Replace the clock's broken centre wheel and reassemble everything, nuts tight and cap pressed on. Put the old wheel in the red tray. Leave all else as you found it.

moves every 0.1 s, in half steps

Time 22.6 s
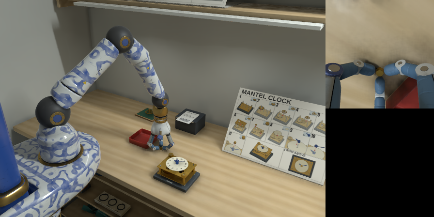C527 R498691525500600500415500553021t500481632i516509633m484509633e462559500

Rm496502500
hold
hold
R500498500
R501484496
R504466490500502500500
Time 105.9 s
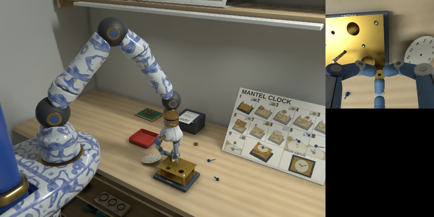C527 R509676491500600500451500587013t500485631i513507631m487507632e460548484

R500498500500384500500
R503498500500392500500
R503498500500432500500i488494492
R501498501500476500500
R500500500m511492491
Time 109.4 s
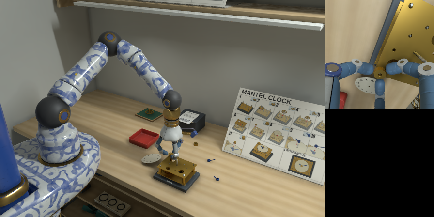C527 R509676491500600500425500434024t500480633i518510633m483510632e449568523

R500500500499616499500
R500500500501608499500
R500500500501566499500
R500500500500524500500
hold
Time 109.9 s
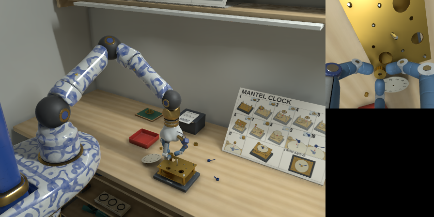C527 R509676491500600500400500491024t500480633i518510633m483510632e448573527

hold
R499500499500496500500t500503500i497499500m502499500
R499500499500494500500t500505500i495498500m504498500
R500500500500492500500t500505500e500504503
R500500500500480500500t500500499i499499499m500499500e499502501
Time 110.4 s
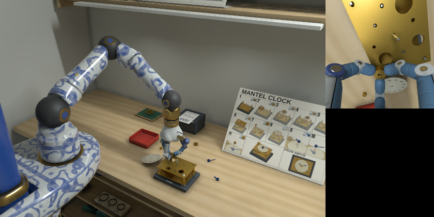C527 R509676491500600500401500487017t500484633i514508633m486509632e448573527

R500500500500444500500t500503498i495497496m504497497
R500498500500404500500t500508494i489493491m511494492
R500498500500388500500t500513492i484490487m517491487
R500498500499384501500m515492488e507472476
R500498500499382501500t500511493
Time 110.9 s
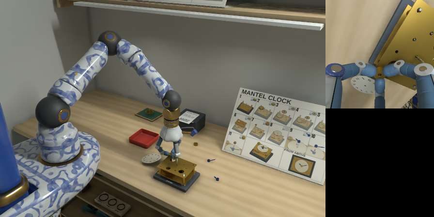C527 R509676491500600500452500412014t500485631i513507631m487508631e450567522

R500498500500384500500m514492489e507474473
R500498500500384500500t500510493i485491488
R500498500500384500500
R500498500501384501500
R500498500500382503500
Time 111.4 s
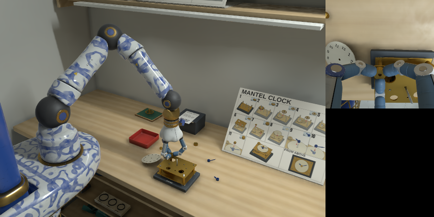C527 R509676491500600500556500417014t500485631i513507631m488508631e452559513

R500498500499384501500t500509494i485492489m513492490e507478467
R500498500500384500500
R500498500500384500500
R500498500500384500500i486492490
R500498500501384501500e510484465
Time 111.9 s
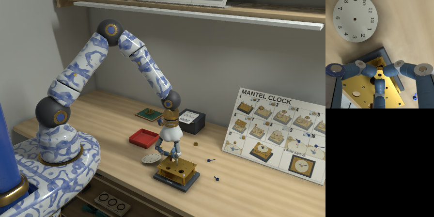C527 R509676491501600500600499500014t500485631i513507631m487507631e455553503

R500498500500382503500m513493490
R500498500499384501500i487492490
R500498500500386500500m512493490
R500498500500384500500
R500498500500382500500
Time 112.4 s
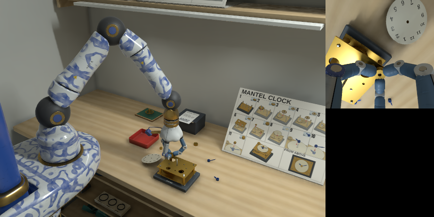C527 R509676491500600500535500594014t500485631i513507632m488508631e457550493

R500498500500386500500
R500498500499384501500t500508495i487493491m512493491
R501498501499382501500
R501498501500382500500e508496469
R500500500500384500500
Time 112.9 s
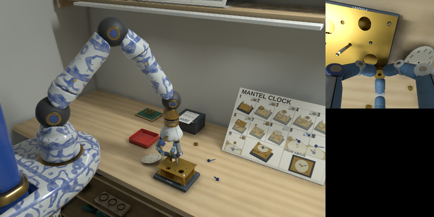C527 R509676491500600500433500574013t500485632i513507632m488508631e460548483

R500500500500392500500m511493491
R501498499500432500500
R503500500500478500500i488494491
R501500501500498500500
hold
Rt500506496i490495494m508494494
